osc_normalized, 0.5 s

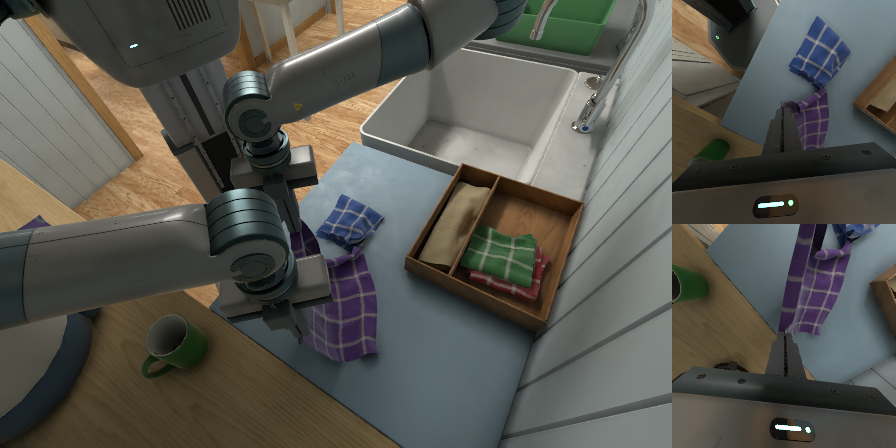R 592 -72 157, 0 1 -100, 40 92 1, 2. L 412 19 158, 1 0 -100, 43 90 0, 2. Base. Camera 802 -78 669, -54 25 -81, 55 83 -11

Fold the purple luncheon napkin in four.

[-0.178, -0.088, 0.263, 0.000, -0.007, -0.557, 0.92, 0.078, 0.190, 0.259, 0.001, 0.011, -0.528, 0.93, 0.000, 0.000, 0.000]
